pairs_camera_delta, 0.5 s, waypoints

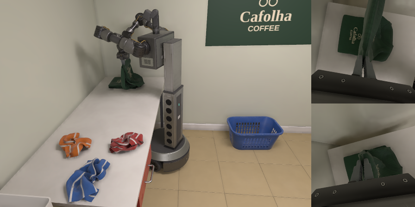R -310 -515 2423, -3 67 74, 99 13 -7, 7. L -336 -417 2237, -3 67 74, 99 13 -8, 7. Base. Camera 1723, -4 -89 -46

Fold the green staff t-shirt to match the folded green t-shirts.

R: position x=-32 y=+34 z=+24 rotation rx=+0.0 ry=-1.0 rz=+0.9 grip=-1 | L: position x=-30 y=+34 z=+24 rotation rx=+0.1 ry=-1.3 rz=+0.5 grip=-1 | base forward=+0 left=+0 turn_left=+0.0
